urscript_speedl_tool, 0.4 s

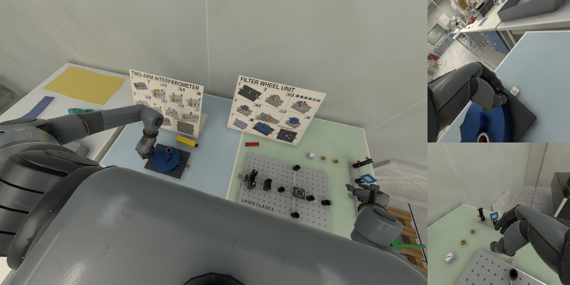R 565 585 107, 8 77 63, 99 0 -13, 29, tips 17 24 124, 26 69 125, 6 70 124, -13 41 67. L -338 690 308, 1 100 0, 60 -1 80, 11, tips 19 -33 123, 25 -61 124, 6 -59 124, -14 -43 56. Base. Head 17 62. Camera 747, 0 88 47, 100 0 0

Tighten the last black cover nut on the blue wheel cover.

speedl(in_tool([0.000, 0.000, 0.000, 0.00, 0.00, 0.00]), a=5) # right
rq_move(178) # right
set_thumb([0.000, 0.000, 0.000]) # right
set_index([0.000, 0.000, 0.000]) # right
set_middle([0.000, 0.000, 0.000]) # right
set_ring([0.000, 0.000, 0.000]) # right
speedl(in_tool([0.001, 0.003, 0.001, -0.01, -0.01, 0.46]), a=5) # left
rq_move(255) # left
set_thumb([0.000, 0.000, 0.000]) # left
set_index([0.000, 0.000, 0.000]) # left
set_middle([0.000, 0.000, 0.000]) # left
set_ring([0.000, 0.000, 0.000]) # left
set_base([0.000, 0.000, 0.002])
set_head([0.00, 0.00])
